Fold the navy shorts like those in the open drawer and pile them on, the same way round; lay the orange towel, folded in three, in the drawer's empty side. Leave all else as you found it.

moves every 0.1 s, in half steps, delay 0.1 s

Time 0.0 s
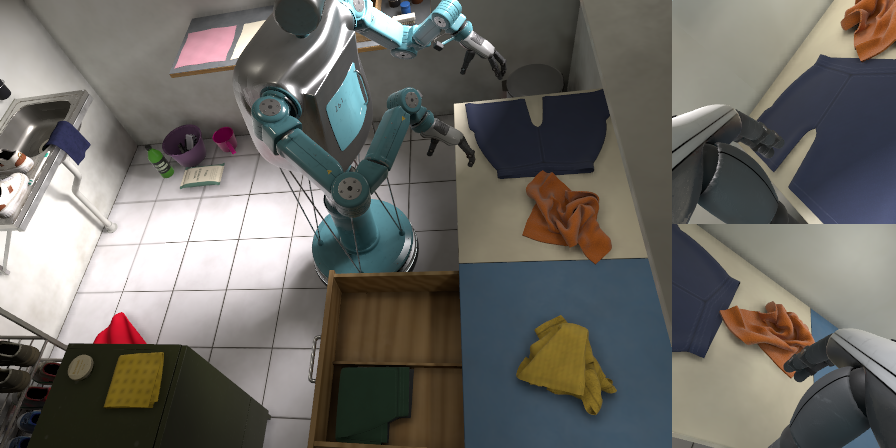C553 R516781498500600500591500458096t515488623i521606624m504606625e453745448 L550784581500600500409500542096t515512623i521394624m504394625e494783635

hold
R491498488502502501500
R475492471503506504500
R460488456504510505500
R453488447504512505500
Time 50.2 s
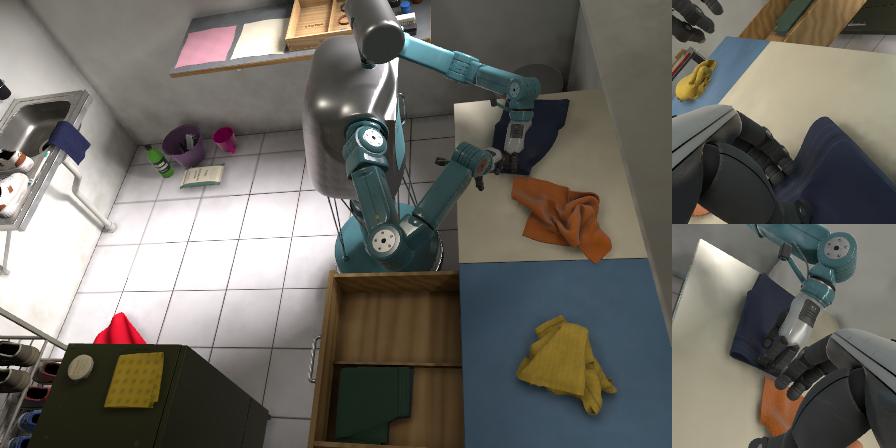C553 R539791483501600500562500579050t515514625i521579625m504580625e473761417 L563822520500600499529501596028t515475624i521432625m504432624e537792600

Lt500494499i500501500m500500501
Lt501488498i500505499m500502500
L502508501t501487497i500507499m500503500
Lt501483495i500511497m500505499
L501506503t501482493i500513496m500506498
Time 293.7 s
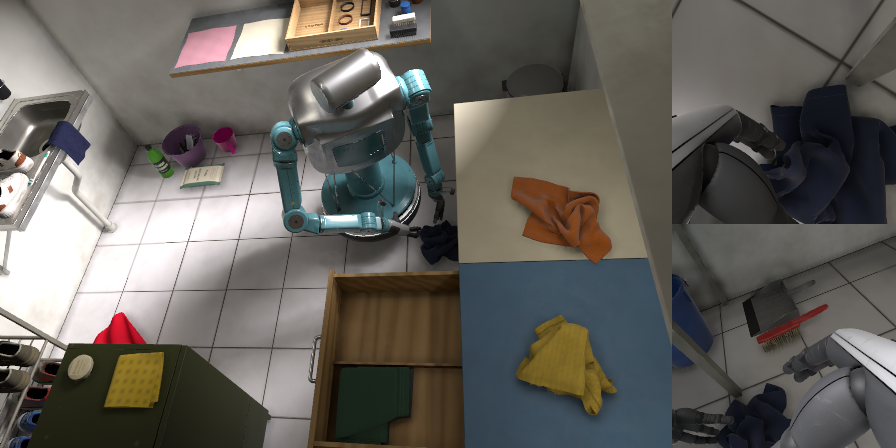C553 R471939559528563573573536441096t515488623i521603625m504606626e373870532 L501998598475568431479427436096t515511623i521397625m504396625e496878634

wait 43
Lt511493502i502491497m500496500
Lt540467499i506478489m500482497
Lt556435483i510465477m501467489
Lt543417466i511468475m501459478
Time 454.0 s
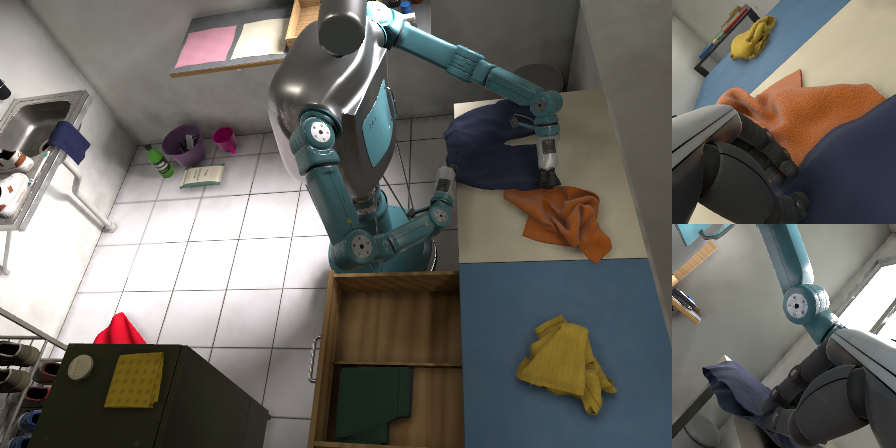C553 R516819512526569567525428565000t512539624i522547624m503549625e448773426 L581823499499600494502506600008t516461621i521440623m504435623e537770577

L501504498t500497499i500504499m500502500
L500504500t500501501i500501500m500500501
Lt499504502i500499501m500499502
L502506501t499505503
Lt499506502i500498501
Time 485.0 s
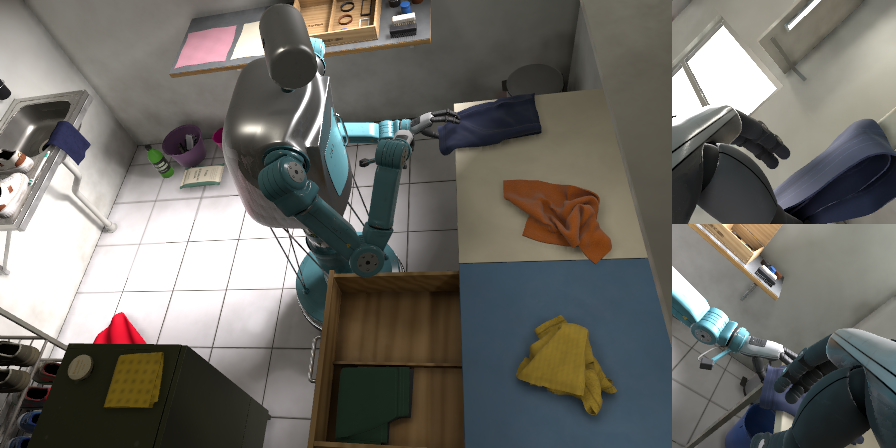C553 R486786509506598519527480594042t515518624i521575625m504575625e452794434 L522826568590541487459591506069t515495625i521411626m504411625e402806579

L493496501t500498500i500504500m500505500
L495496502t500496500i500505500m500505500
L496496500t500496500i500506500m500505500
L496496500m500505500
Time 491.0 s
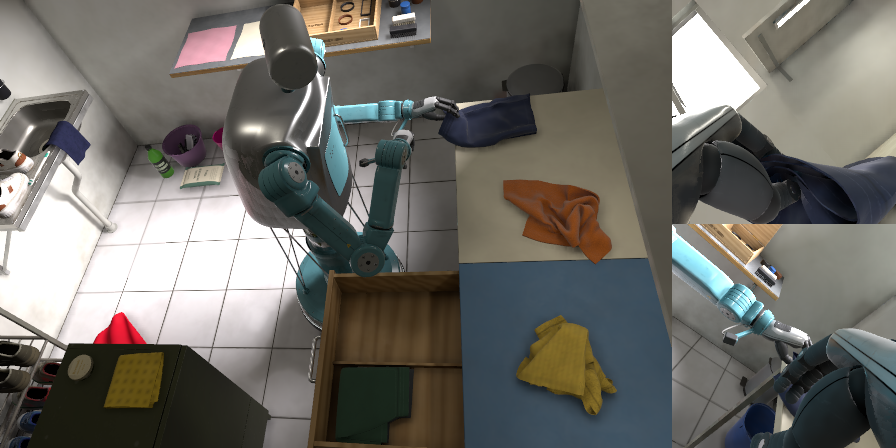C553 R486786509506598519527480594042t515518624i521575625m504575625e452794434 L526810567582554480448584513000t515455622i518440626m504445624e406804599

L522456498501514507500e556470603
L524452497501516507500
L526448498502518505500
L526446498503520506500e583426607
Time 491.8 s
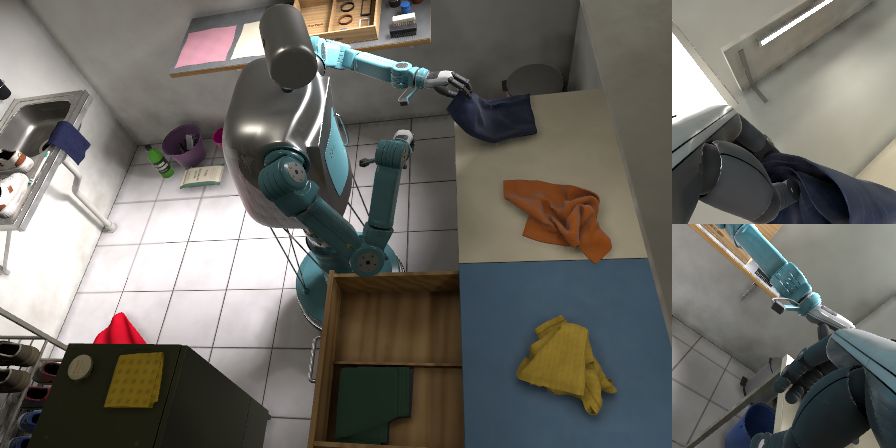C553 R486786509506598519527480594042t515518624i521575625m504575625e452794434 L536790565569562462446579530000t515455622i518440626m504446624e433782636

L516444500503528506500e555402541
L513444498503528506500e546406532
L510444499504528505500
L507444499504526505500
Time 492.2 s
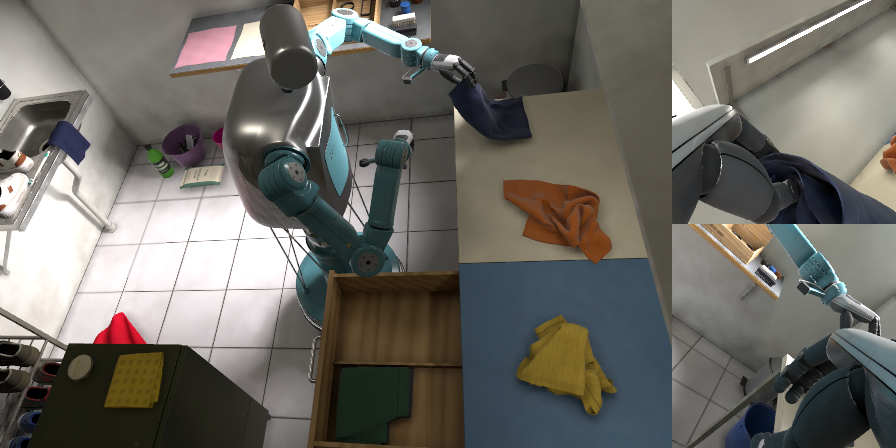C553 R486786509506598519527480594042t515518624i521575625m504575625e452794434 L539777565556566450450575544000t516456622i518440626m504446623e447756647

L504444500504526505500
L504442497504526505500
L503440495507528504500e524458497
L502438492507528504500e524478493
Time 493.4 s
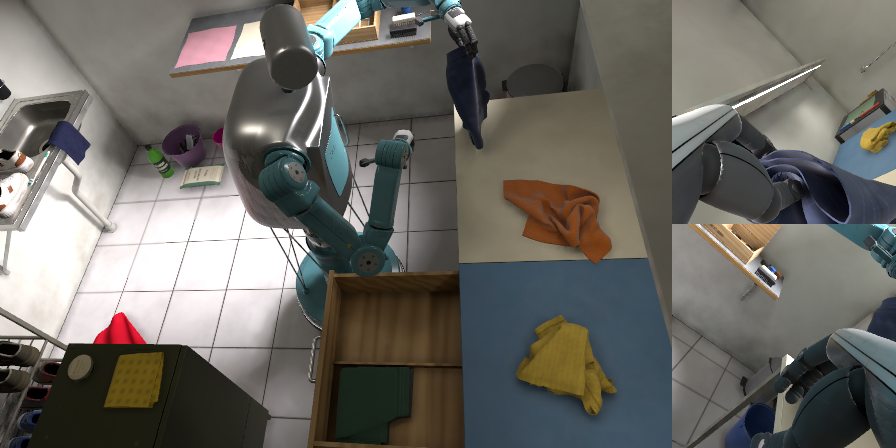C553 R486786509506598519527480594042t515518624i521575625m504575625e452794434 L538747561520577440476563574000t517456622i517440626m504447623e465740642

L497472494505516503500
L494476494504514500500
L493476496504512500500
L493478496504510502500
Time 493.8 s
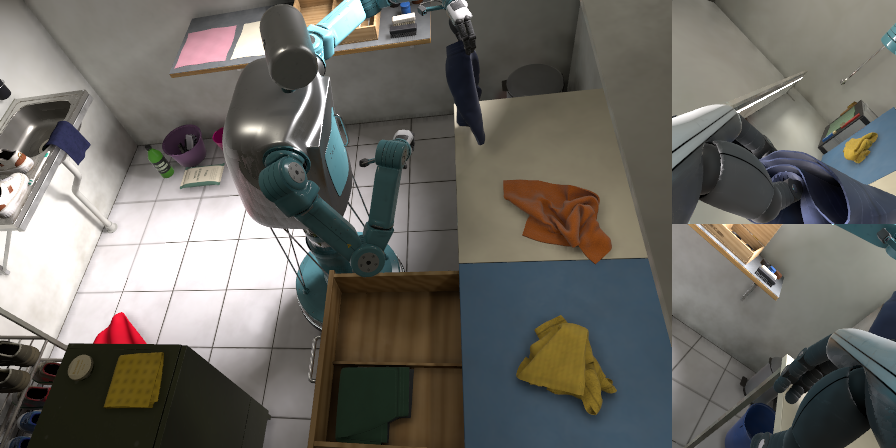C553 R486786509506598519527480594042t515518624i521575625m504575625e452794434 L537742560513580441483560578000t517456622i517440626m504447623e469738638

L493480496502510501500
L493486496503510499500
L492488498503510499500
L493490496502508501500
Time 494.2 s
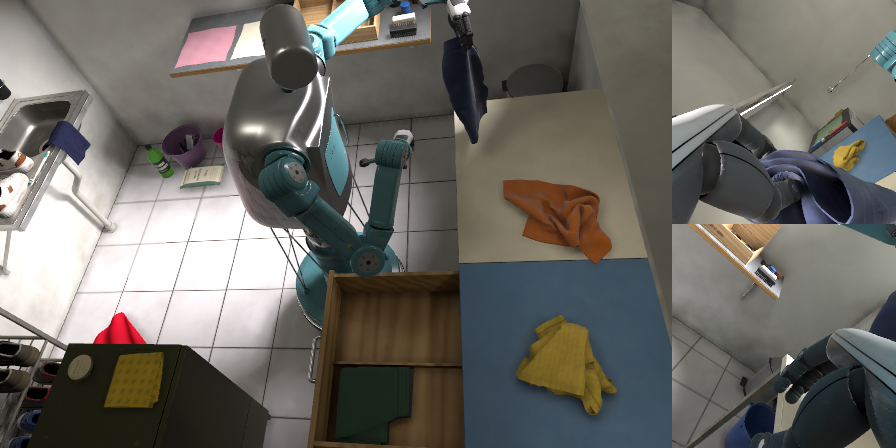C553 R486786509506598519527480594042t515518624i521575625m504575625e452794434 L535739559508581442489558580000t518456622i517440626m504448623e472737637

L495492497502508501500
L494496499504508502500
L494496499502506501500
L496498498503504499500
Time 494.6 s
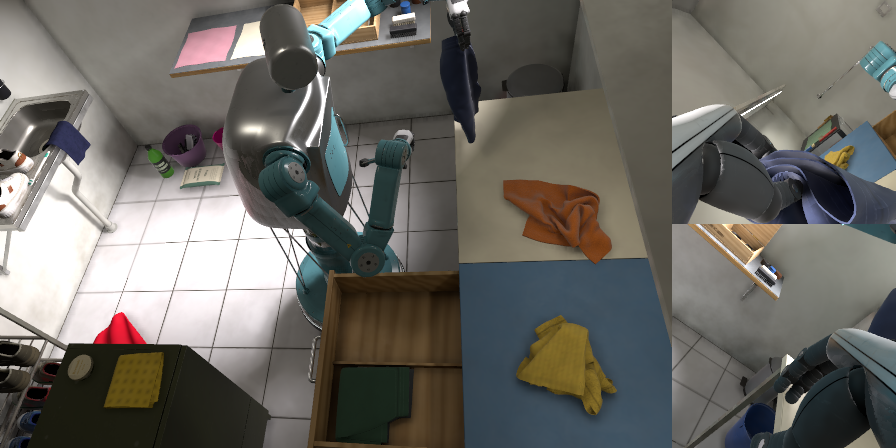C553 R486786509506598519527480594042t515518624i521575625m504575625e452794434 L534737558505582443493557582000t518456622i517440626m504448623e473736635

hold
L500500500500500500500
hold
hold
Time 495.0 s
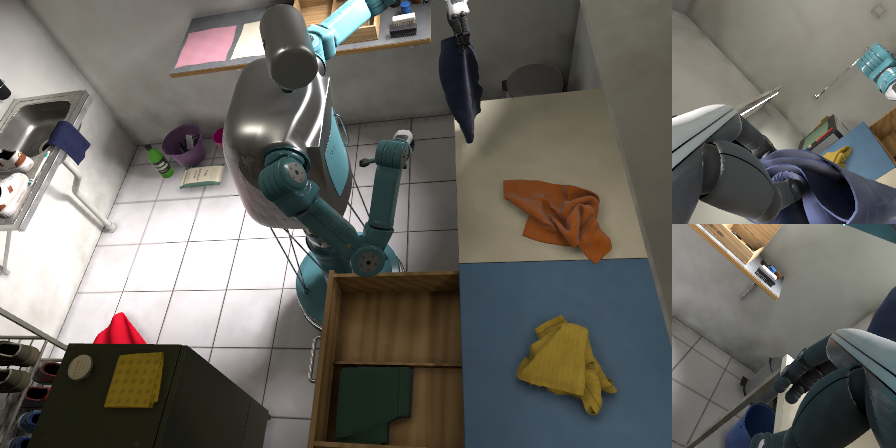C553 R486786509506598519527480594042t515518624i521575625m504575625e452794434 L534737558505582444493557582000t518456622i517441626m504448623e474736635

hold
hold
hold
hold
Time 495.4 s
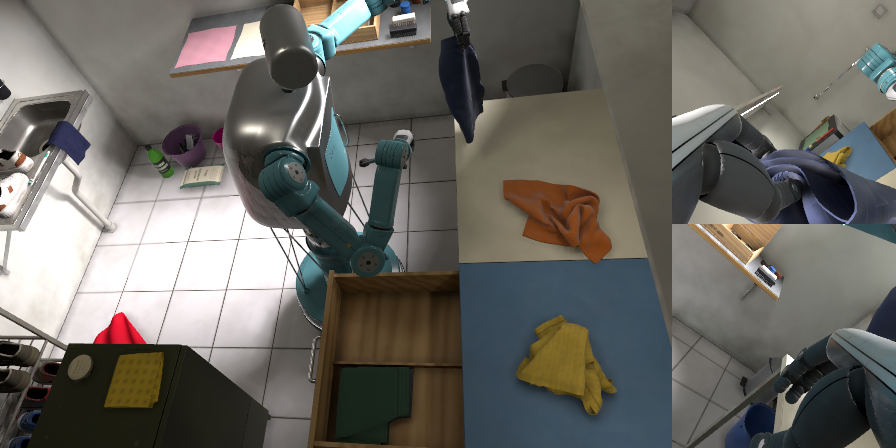C553 R486786509506598519527480594042t515518624i521575625m504575625e452794434 L534737558505582444493557582000t518456622i517441626m504448623e474736635

hold
hold
hold
hold
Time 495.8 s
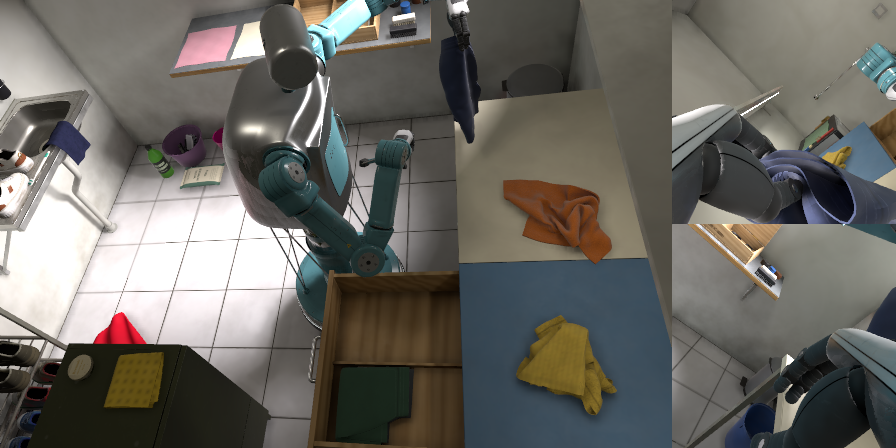C553 R486786509506598519527480594042t515518624i521575625m504575625e452794434 L534737558505582444493557582000t518456622i517441626m504448623e474736635

L501500498506500501500
L505500496513500500500
L507500492520500502500
L507500490524500502500e519470481
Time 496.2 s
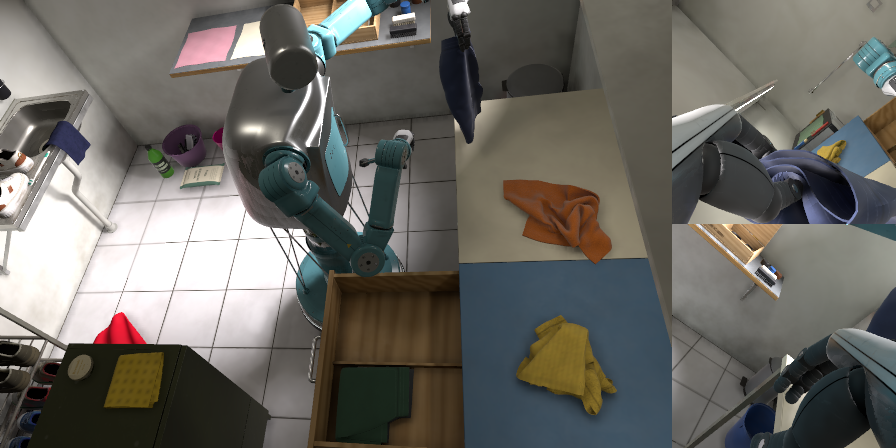C553 R486786509506598519527480594042t515518624i521575625m504575625e452794434 L534738558504586449493551586000t518456622i517441626m504448623e475735634

L507502490526500503500e518468480
L507502490526500503500
L507502490526500503500
L508502489527500501500
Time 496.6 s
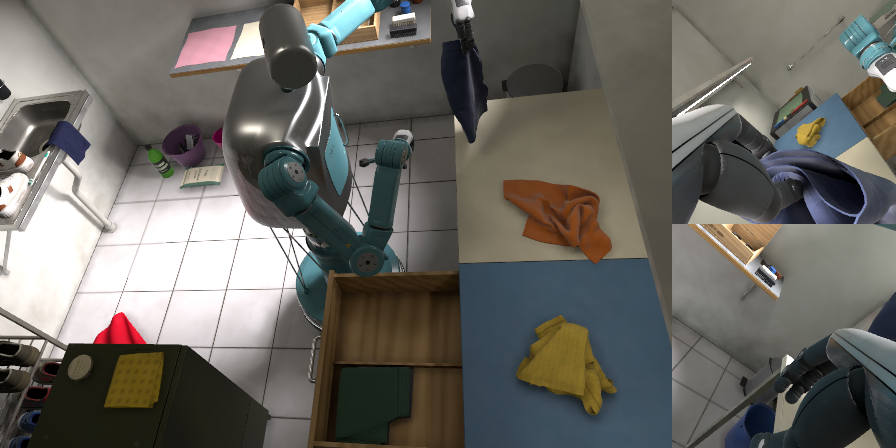C553 R486786509506598519527480594042t515518624i521575625m504575625e452794434 L536739557502595468492532594000t518456622i517441626m504448623e480727628

L508502489527500501500
L507502490527500501500
L507502490528500504500
L508502489528500504500
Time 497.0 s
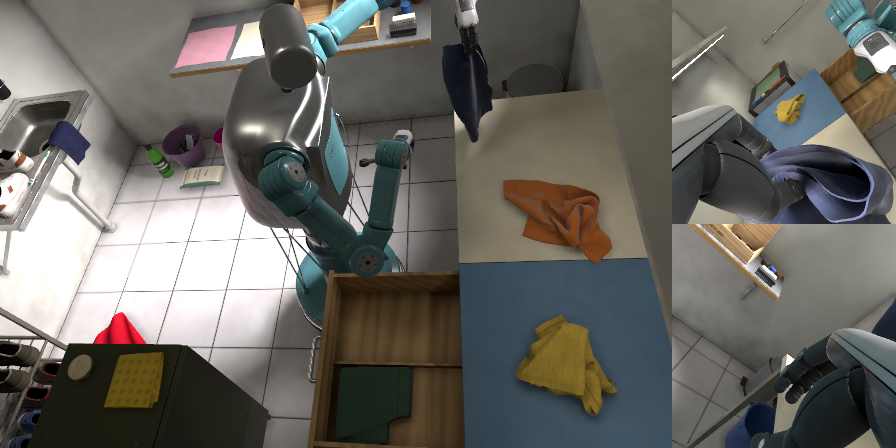C553 R486786509506598519527480594042t515518624i521575625m504575625e452794434 L538740555501599487492513599000t518456622i517441626m504448623e485722621

L508502489527500501500
L507504490527500501500
L507502490526498503500
L507504490524500502500
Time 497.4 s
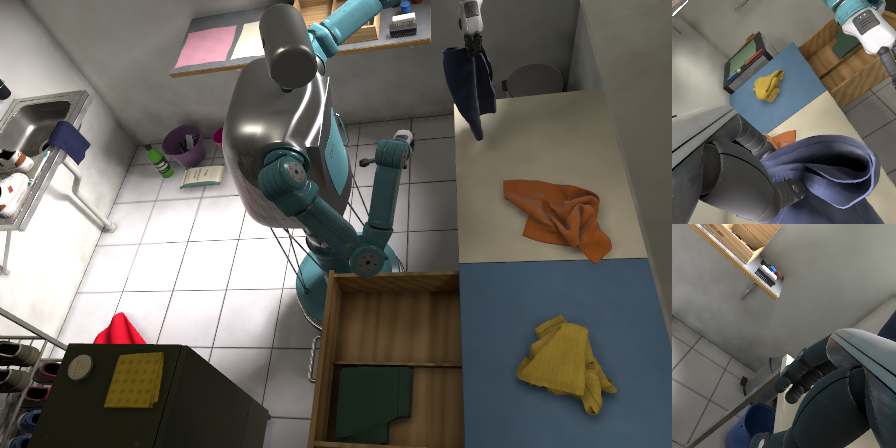C553 R486786509506598519527480594042t515518624i521575625m504575625e452794434 L539740554499600507492493599000t518456622i517441626m504448623e488717613

Re500502500 L507502490522500501500e509474466
L506502494518500501500
L502500496m500506498
L501500498503500499500
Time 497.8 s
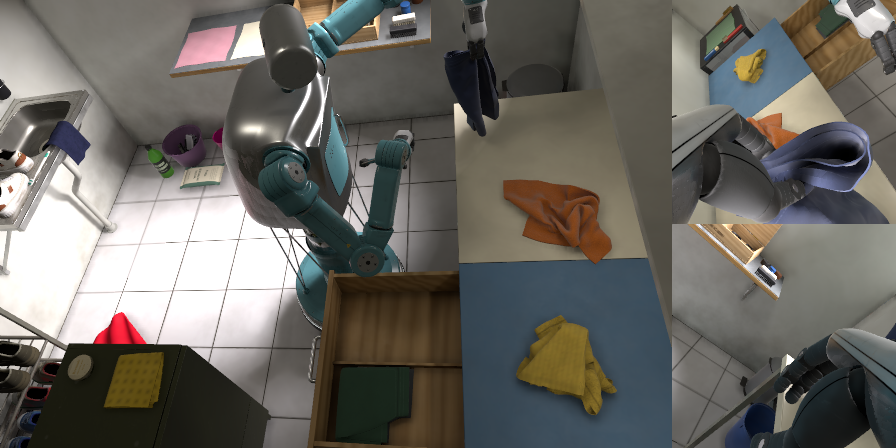C553 R486786509506598519527480594042t515518624i521575625m504575625e452794434 L540741553498598519492481598000t518456622i517441626m504448623e490713608

hold
Li503523490
Lt501475487
hold
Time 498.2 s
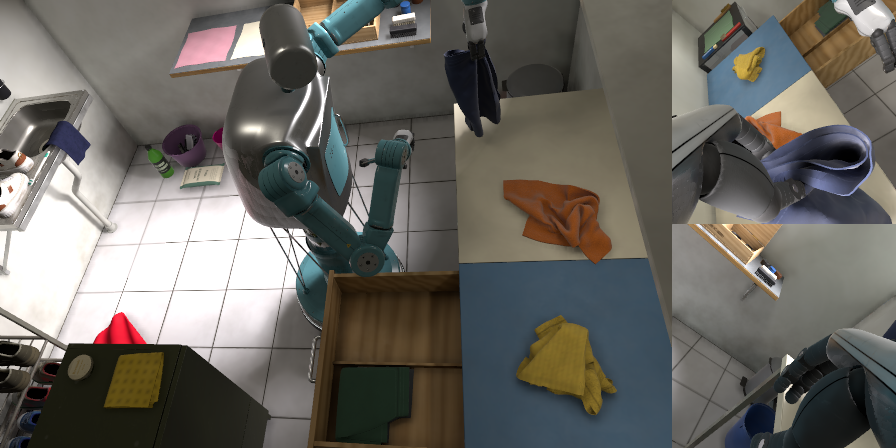C553 R486786509506598519527480594042t515518624i521575625m504575625e452794434 L541741553499598519492481598000t518456622i517441626m504449623e490713608

hold
hold
hold
hold
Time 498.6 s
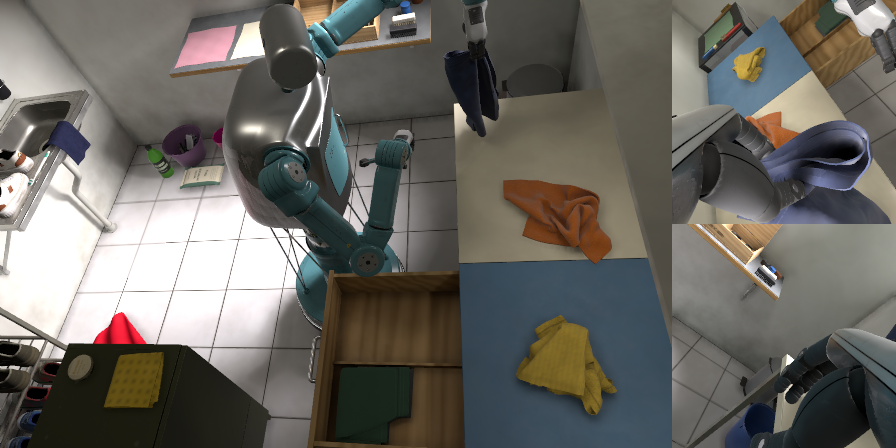C553 R486786509506598519527480594042t515518624i521575625m504575625e452794434 L541741553499598519492481598000t518456622i517441626m504449623e490713608

hold
hold
hold
hold
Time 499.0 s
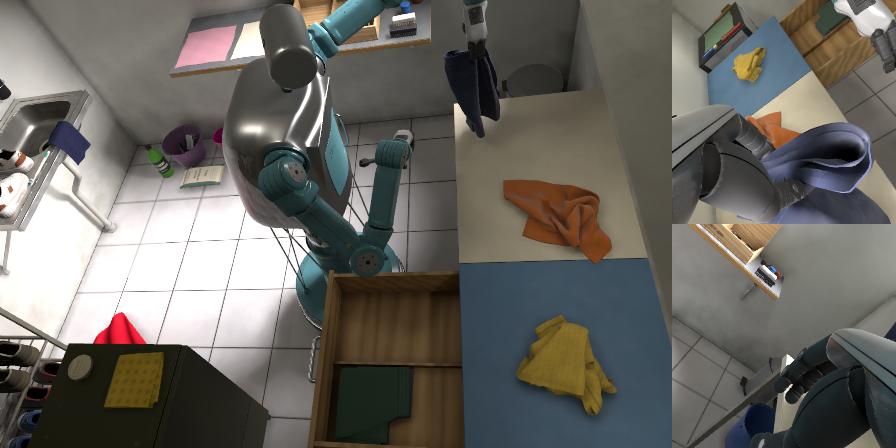C553 R486786509506598519527480594042t515518624i521575625m504575625e452794434 L541741553499598519492481598000t518456622i517441626m504449623e490713608

hold
hold
hold
hold
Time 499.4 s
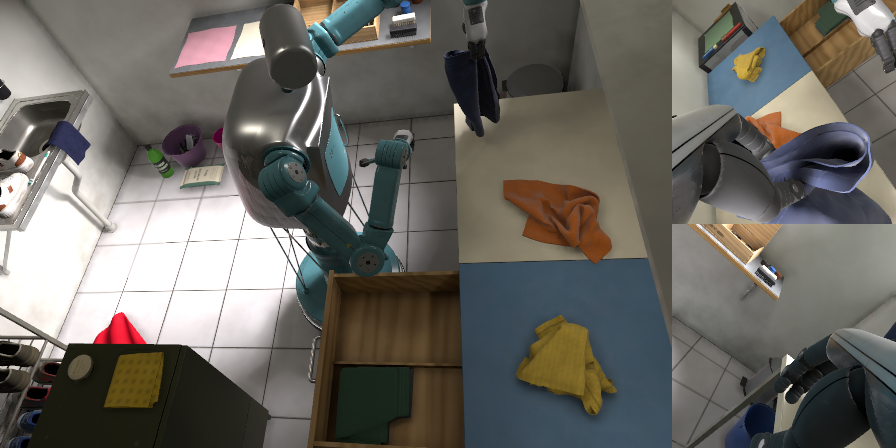C553 R486786509506598519527480594042t515518624i521575625m504575625e452794434 L541741553499598519492481598000t518456622i517441626m504449623e490713608

hold
hold
hold
hold
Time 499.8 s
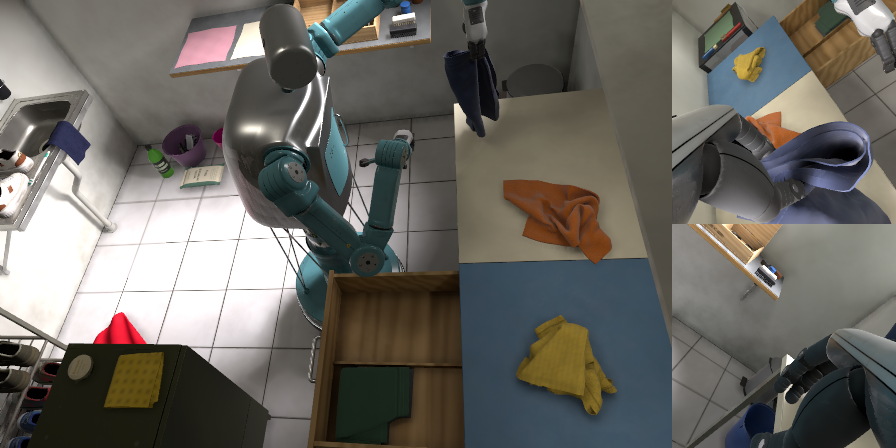C553 R486786509506598519527480594042t515518624i521575625m504575625e452794434 L541741553499598519492481598000t518456622i517441626m504449623e490713608

hold
hold
hold
hold
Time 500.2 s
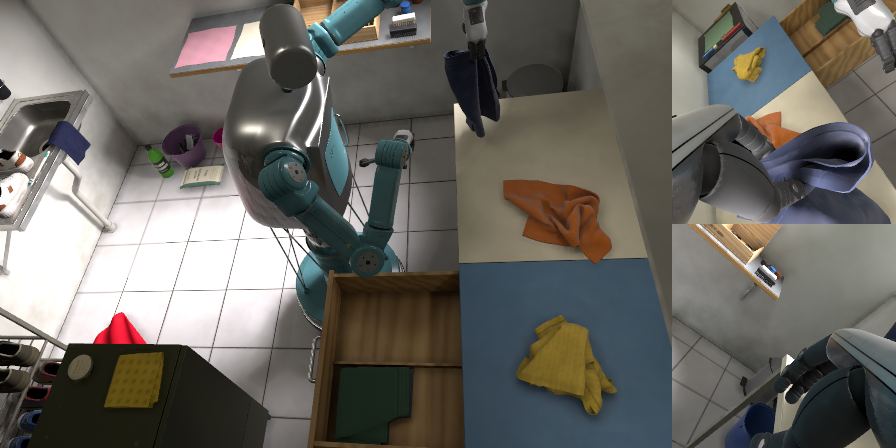C553 R486786509506598519527480594042t515518624i521575625m504575625e452794434 L541741553499598519492481598000t518456622i517441626m504449623e490713608

hold
hold
R498486508497500496500t500499500i500501500m500501500e510502524
R498472517495498493500t500497500i500502500m500503500e520504552
R496460525494496490500i500503500e529502573
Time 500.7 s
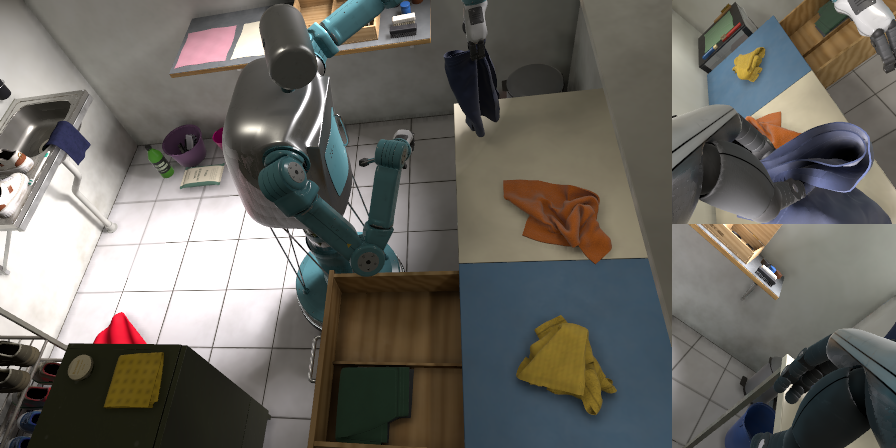C553 R485784510507598518527481594042t515518624i521576625m504576625e454794439 L541741553499598519492481598000t518456622i517441626m504449623e490713608

R497456530492496489500e535494578
R500452534493496487500t500497500i500503500m500503500e540484581
R502450538492496486500e542474577
R504450539492496486500t500496500i500504500m500504500e542466569
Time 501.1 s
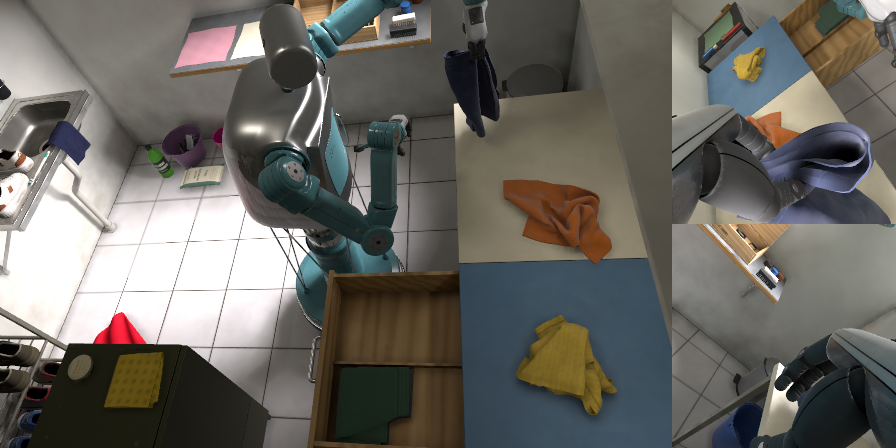C553 R486775516515598513522483596049t515515624i521579625m504579625e462791456 L541741553499598519492481598000t518456622i517441626m504449623e490713608

R506452540492496486500t500498500i500502500m500502500e540458560
R509454539492496486500t500496500i500504500m500504500e538456552
R513454539492496486500t500498500i500502500m500502500 L500500500
R515456540492496486500t500495500i500504500m500504500
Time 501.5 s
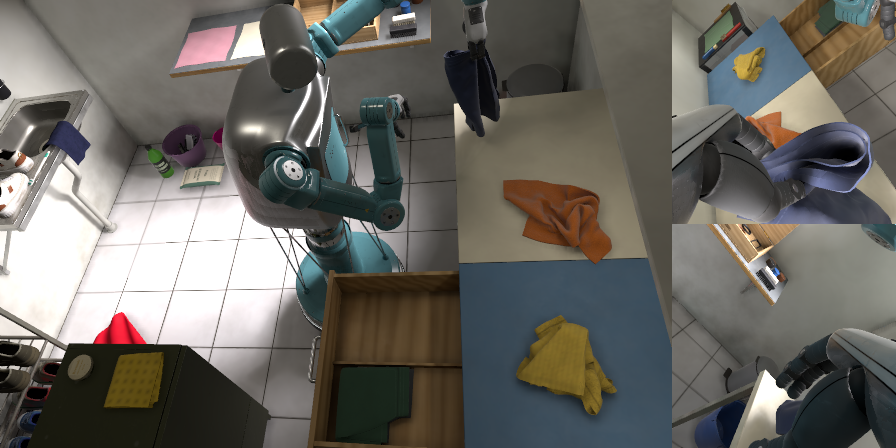C553 R487765523524597508518487597055t515512624i521582625m504582625e468785465 L541741553499598519492481598000t518456622i517441626m504449623e490713608

R516458543493496487500t500498500i500502500m500502500
R519460544493496487500t500495500i500504500m500504500e531446526
R522462544492498489500t501498500i500502500m500502500e532442517
R526462544494498490500t501496500i500504500m500504500e530440512
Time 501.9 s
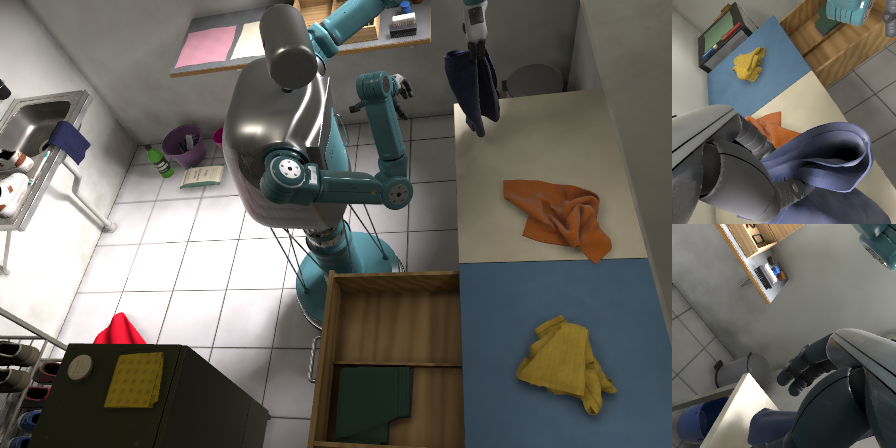C553 R492755533533594502514493599064t515507624i521586625m504586625e477770473 L541741553499598519492481598000t518456622i517441626m504449623e490713608

R529462547495496488500e527438508
R531464548495496488500t500496500i500504500m500504500e527434505
R533466548495496488500i500502500m500502500e525428504
R536468547497496489500t500496500i500504500m500504500e521428500
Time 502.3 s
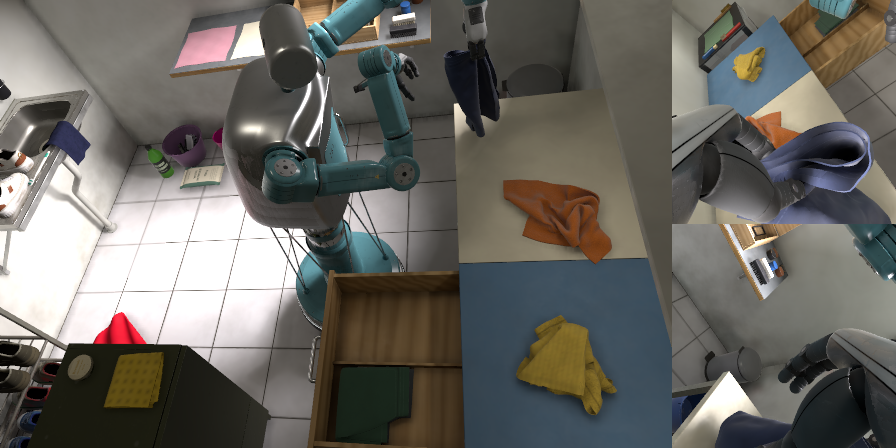C553 R498748542540592499512496599070t515504625i521590625m504590625e482759475 L541741553499598519492481598000t518456622i517441626m504449623e490713608

R535472544496496491500i500502500m500502500e516430500
R532476538496498491500t500497500i500503500m500503500e512438499
R527482530498498492500e508450502
R516490518e504472500
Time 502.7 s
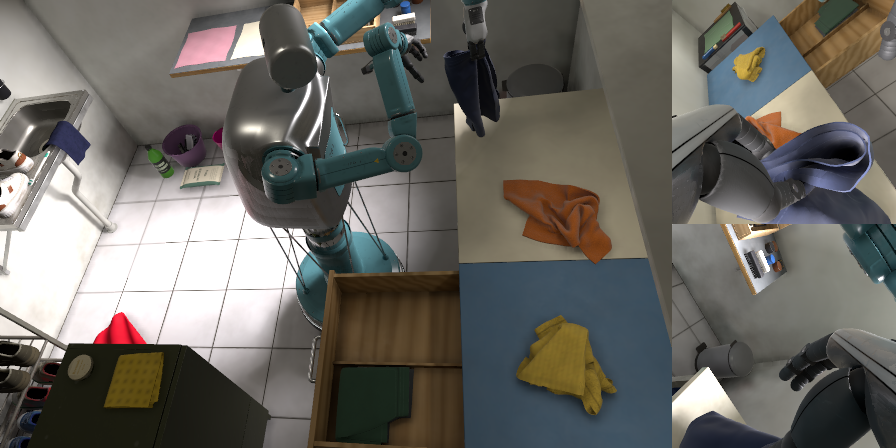C553 R506741552547588495510500600078t515500625i521593625m504593625e486742476 L541741553499598519492481598000t518456622i517441626m504449623e490713608

R506496506
hold
hold
R509504500
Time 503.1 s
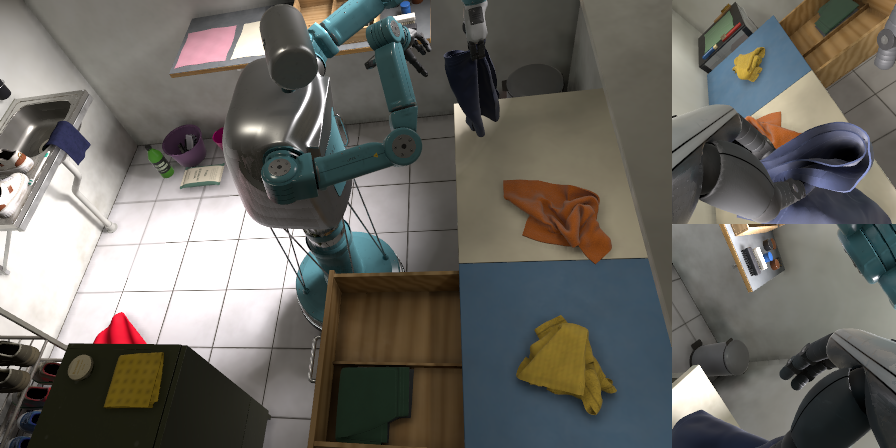C553 R507741554548588496509500600079t515499624i521594625m504594625e486741475 L541741553499598519492481598000t518456622i517441626m504449623e490713608

R522508501e502492488
R530510500e505482478
R532510499e505480478
R533512502e505482482
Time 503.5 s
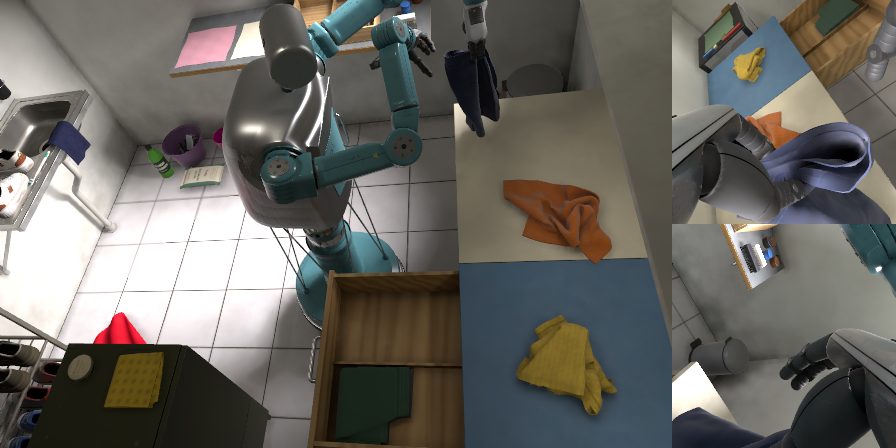C553 R511742554548588496509500600079t515499624i521594625m504594625e487739473 L541741553499598519492481598000t518456622i517441626m504449623e490713608

R535510503e504478484
R534512500e503478481
R534510500e501480485
R530510500e501484489
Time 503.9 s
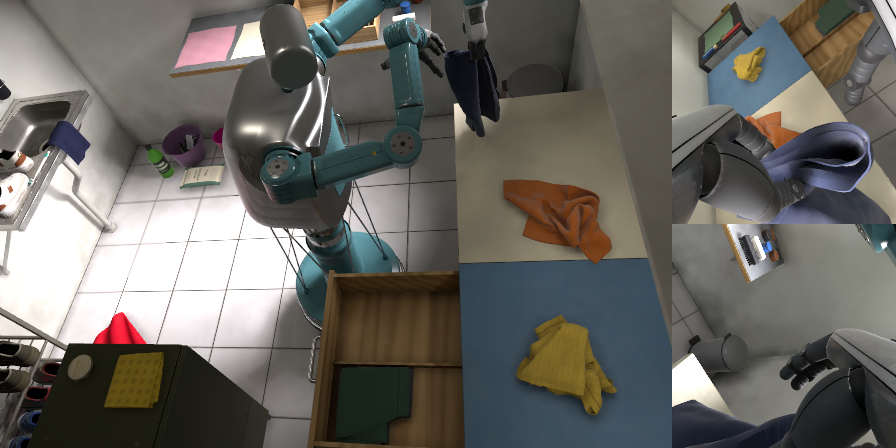C553 R519744554548588495509500600079t515499624i521594625m504594625e487734470 L541741553499598519492481598000t518456622i517441626m504449623e490713608

R525508500e501490494
R516506500e500496496
hold
hold
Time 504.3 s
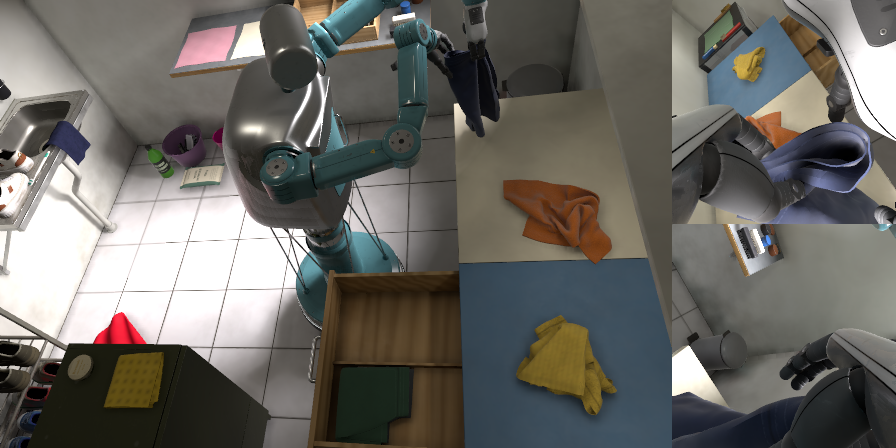C553 R524746554548588496509500600079t515499624i521594625m504594625e488732468 L541741553499598519492481598000t518456622i517441626m504449623e490713608

hold
hold
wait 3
R500498500i500499500m500499500
R504496500
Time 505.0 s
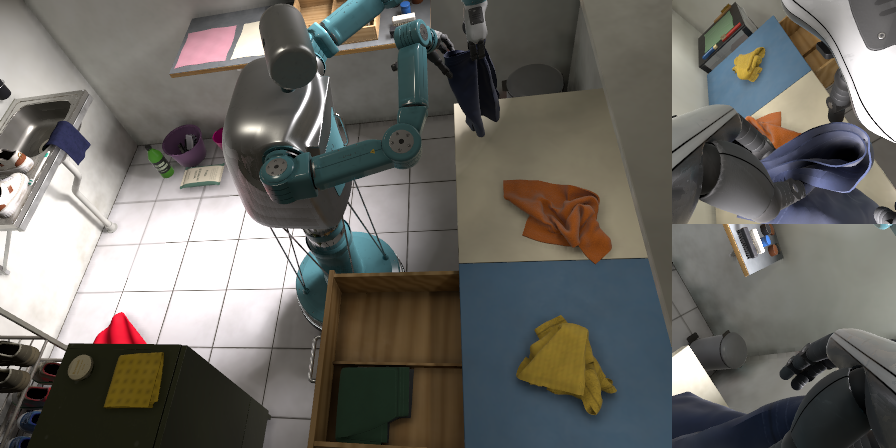C553 R524746554548588496509500600079t515499624i521594625m504594625e488732468 L541741553499598519492481598000t518456622i517441626m504449623e490713608

R507494499t500508501i500495501m500497500e500488500
R509496500t500502500i500497500e500480496
R510496499t500503500i500495500m500495500e500480496
Rt500501499m500495500
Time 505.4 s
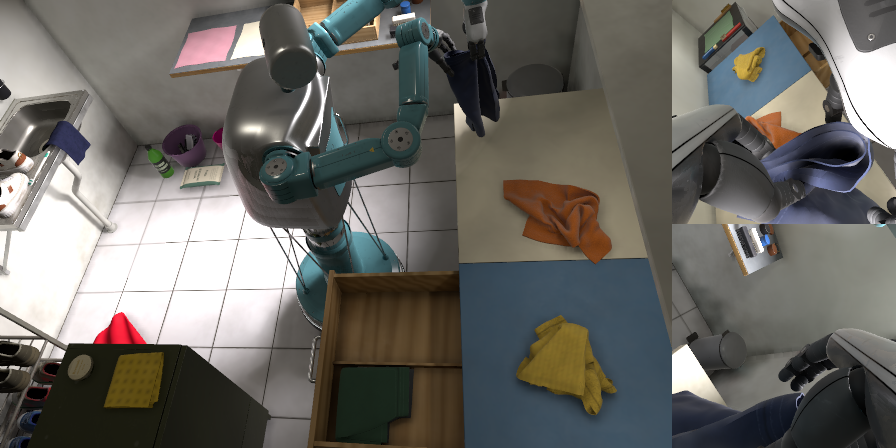C553 R525745554548588496509500600072t515504625i521590626m504592625e488729468 L541741553499598519492481598000t518456622i517441626m504449623e490713608

Rt500503500i500496500m500495500
Rt500504500
Rt500508500i500492500m500493500
Rt500511500i500489500m500488500
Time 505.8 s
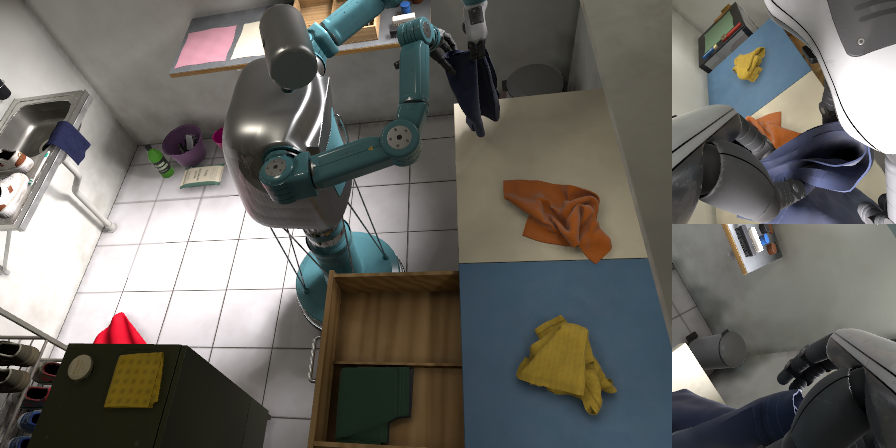C553 R526745554548588496509500600066t515506625i521586626m504586625e487728467 L541741553499598519492481598000t518456622i517441626m504449623e490713608

Rt500511500i500488500m500488500
Rt500510500i500488500m500488500
Rt500510500i500488500m500488500
Rt500510500i500494500m500495500
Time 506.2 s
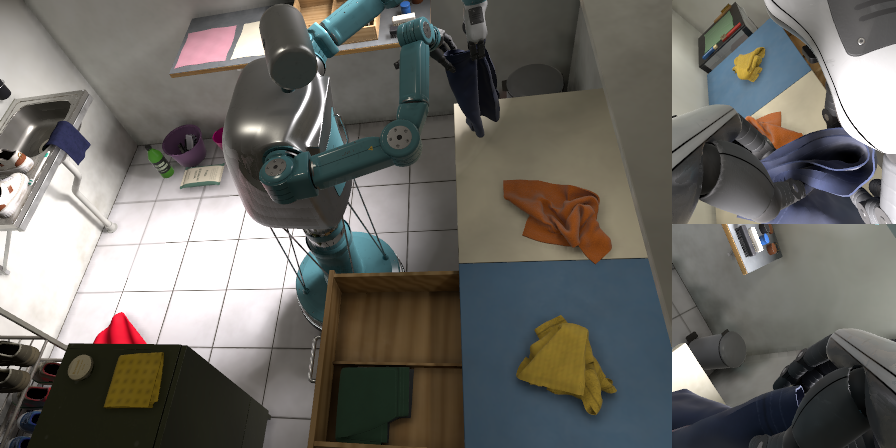C553 R526745554548588496509500600037t515519625i521571626m504571625e487728467 L541741553499598519492481598000t518456622i517441626m504449623e490713608

Rt500509500i500495500m500495500
Rt501511497i500490497m500495498
Rt502522493i499482495m501489497
Rt502524490i499481493m501489496
